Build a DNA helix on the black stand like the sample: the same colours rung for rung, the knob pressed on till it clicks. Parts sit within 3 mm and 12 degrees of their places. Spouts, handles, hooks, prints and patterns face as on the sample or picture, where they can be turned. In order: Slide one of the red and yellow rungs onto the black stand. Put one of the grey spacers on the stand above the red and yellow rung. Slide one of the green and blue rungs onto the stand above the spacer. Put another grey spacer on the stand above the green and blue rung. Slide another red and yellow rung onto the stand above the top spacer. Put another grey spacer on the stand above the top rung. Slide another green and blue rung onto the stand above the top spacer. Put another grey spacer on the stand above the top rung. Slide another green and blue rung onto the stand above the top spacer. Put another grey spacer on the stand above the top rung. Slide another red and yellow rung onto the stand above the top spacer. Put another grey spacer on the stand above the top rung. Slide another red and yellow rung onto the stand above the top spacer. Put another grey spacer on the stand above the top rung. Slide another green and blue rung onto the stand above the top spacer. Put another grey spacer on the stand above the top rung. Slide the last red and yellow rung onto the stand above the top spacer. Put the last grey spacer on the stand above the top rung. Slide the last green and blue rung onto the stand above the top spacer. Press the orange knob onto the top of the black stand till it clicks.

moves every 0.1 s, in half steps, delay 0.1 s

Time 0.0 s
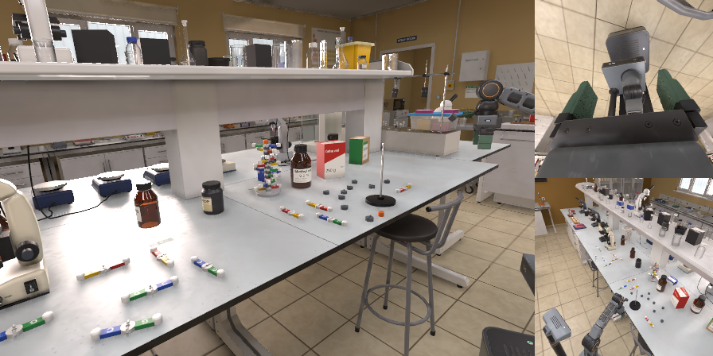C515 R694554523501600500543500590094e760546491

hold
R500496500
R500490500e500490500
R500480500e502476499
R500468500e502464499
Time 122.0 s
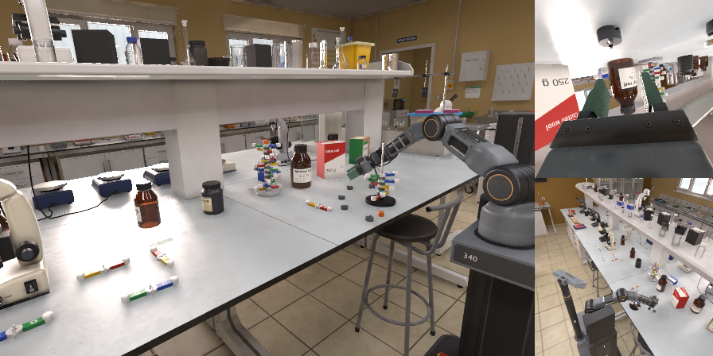C515 R595600610418553520475498403050e657535526

R499518503
hold
R500500500
hold
R500502500
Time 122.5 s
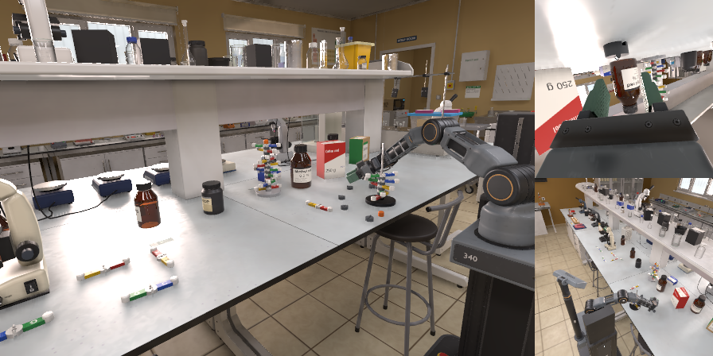C515 R595604611416550522474498403050e657539529

R500514500
R502528499
R502534499
R500530500
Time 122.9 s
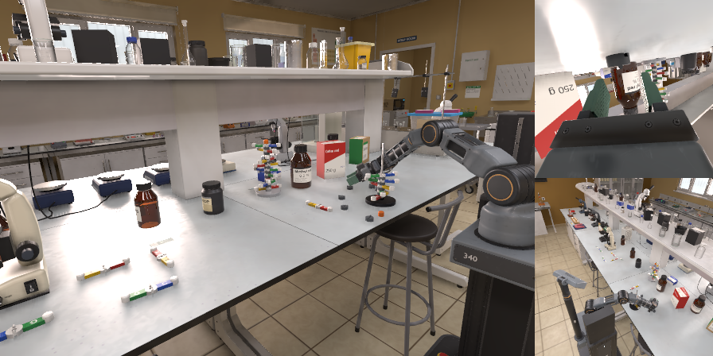C515 R595608611416550521474498403050e657541529

R500522500
R499516498500500500460
R500508500500500500460
R500504500500500500460
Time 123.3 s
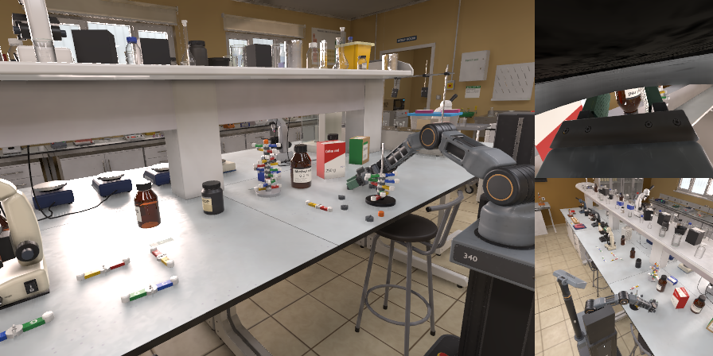C515 R595612611416549522474498403050e657544530

R500500500500500500460
R500500500500500500463
hold
R500496500
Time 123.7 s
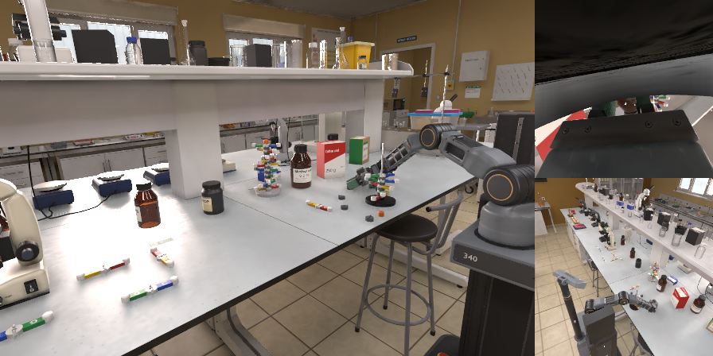C515 R595612611416549522474498403029e657544531

R501478497
R502454495501502502500
R511428478500504500500
R519410462498506496500
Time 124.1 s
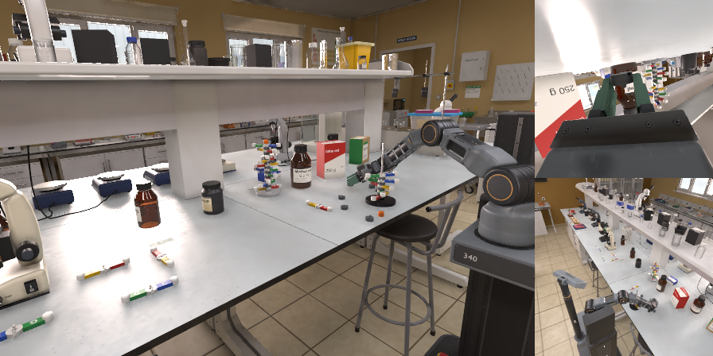C515 R595606610416549523473498404029e657541529

R527402446498504490500
R533404437497504486500
R537404431495504487500
R538404430495504489500
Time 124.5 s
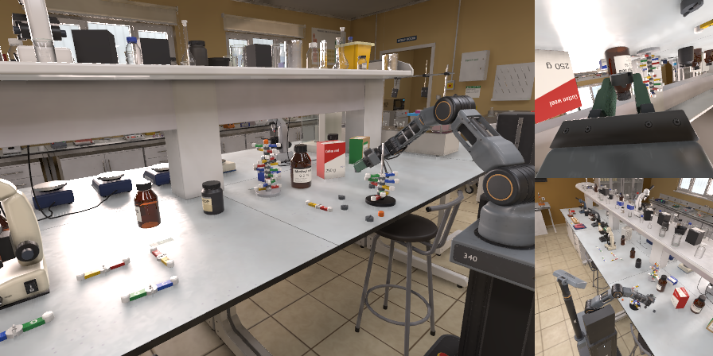C515 R601585599420555525469499405029e661520517

R538404430498506494500
R538404430500508500500
R534404430500510506500
R528406426502512510500
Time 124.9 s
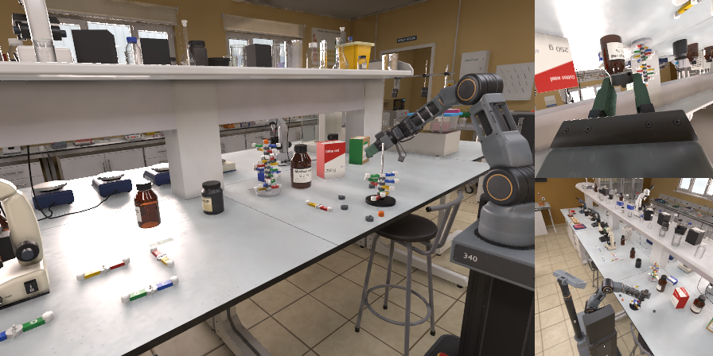C515 R610565584423557529464499407029e667503497

R519410421505516511500
R513416417505518511500
R509436423503520507500
R506460435502520504500
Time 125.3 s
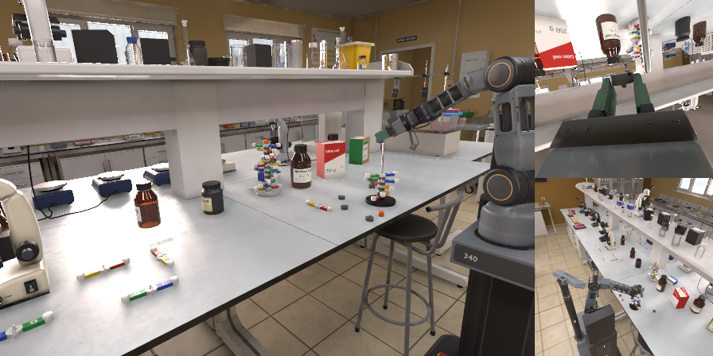C515 R614547567423550540453499412029e673494473

R500492459500514500500
R499518483499506498500
R499520498
hold
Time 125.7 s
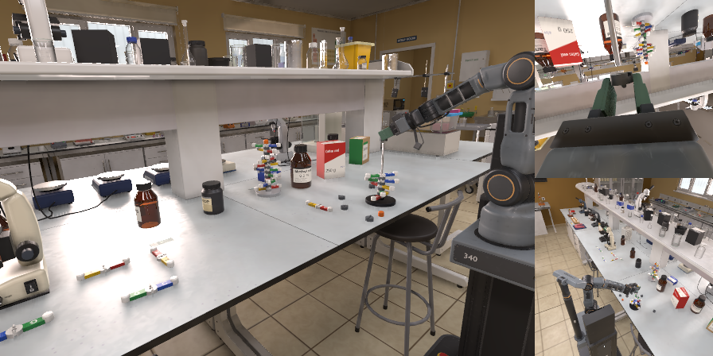C515 R614546559427550547446499416029e676493460

hold
hold
hold
R501502502500502500500
R501504502
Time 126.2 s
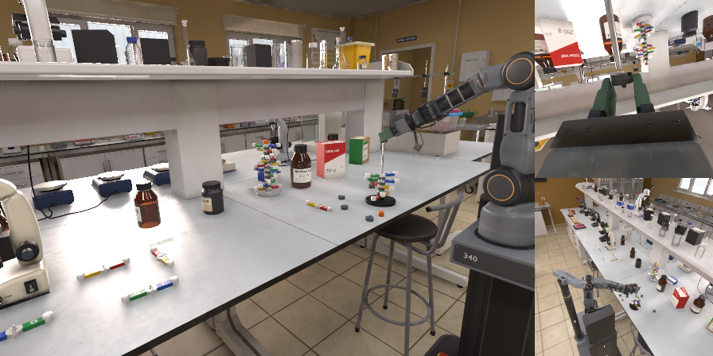C515 R614546559427550547446499416029e676493461

R498508501
R498510501
R500512500
R500512500
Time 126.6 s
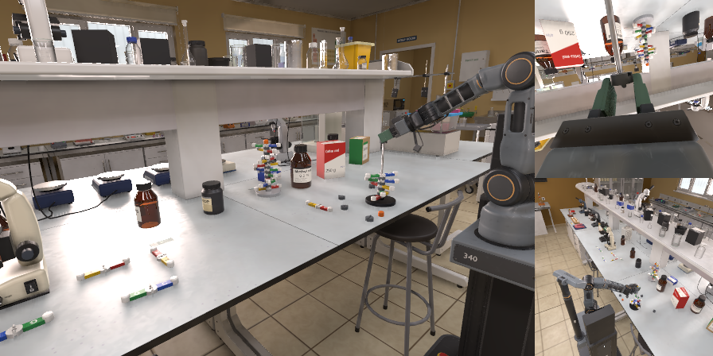C515 R614548560427550547445499417029e675493461

R500512500
R500510500
R500508500
hold
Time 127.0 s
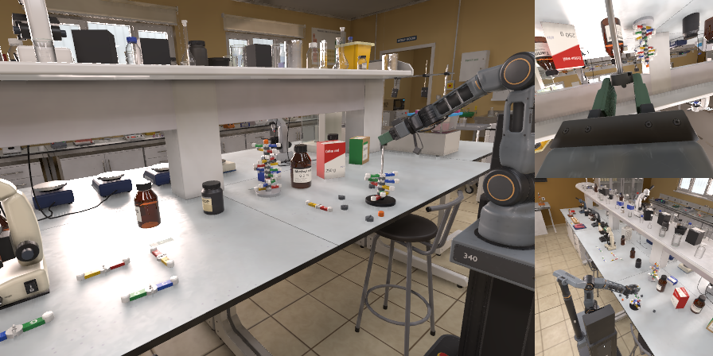C515 R614550560427550547445499417029e675493462

hold
hold
R500520500
R500546500
